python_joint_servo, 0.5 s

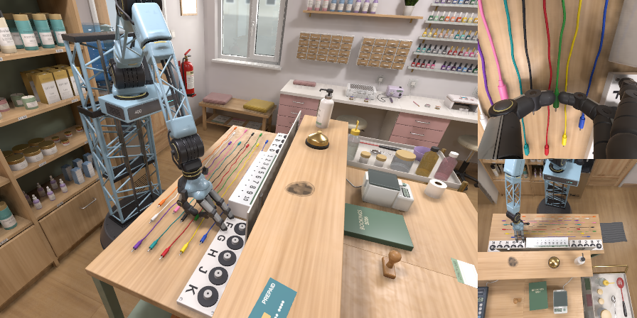R joints 24 48 4 105 1 22 -35, 688 -229 15, 9 2 -100, 97 21 10, 4, tips 0 -16 158, 30 114 165, 0 11 160, -30 115 165. Torso joints 591. Camera 1168 -727 682, -46 72 -52, 83 56 4
arm.servo_j([0.422, 0.839, 0.064, 1.835, 0.024, 0.391, -0.615])
arm.gripper.move(0.004)
arm.move_thumb(0.000, -0.016, 0.158)
arm.move_index(0.030, 0.114, 0.165)
arm.move_middle(0.000, 0.011, 0.160)
arm.move_ring(-0.030, 0.115, 0.165)
torso.move(0.591)

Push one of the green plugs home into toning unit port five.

arm.servo_j([0.526, 0.689, 0.174, 1.941, -0.064, 0.483, -0.844])
arm.gripper.move(0.000)
arm.move_thumb(0.000, -0.009, 0.154)
arm.move_index(0.030, 0.099, 0.174)
arm.move_middle(0.000, -0.001, 0.153)
arm.move_ring(-0.030, 0.099, 0.173)
